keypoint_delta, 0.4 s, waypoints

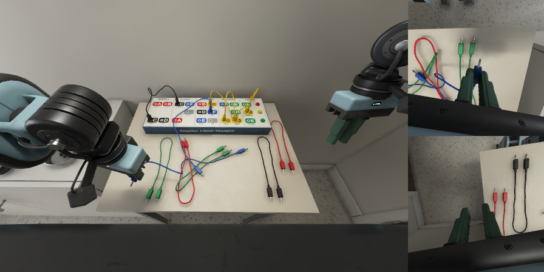R 351 305 215, 3 96 -29, -100 0 -9, 22. L -175 355 137, 1 100 1, -96 1 26, 11. Base. Head 0 54. Camera 1263, 0 81 59, 100 0 0

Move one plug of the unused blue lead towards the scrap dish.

R500500500 L462539522511501502485501496
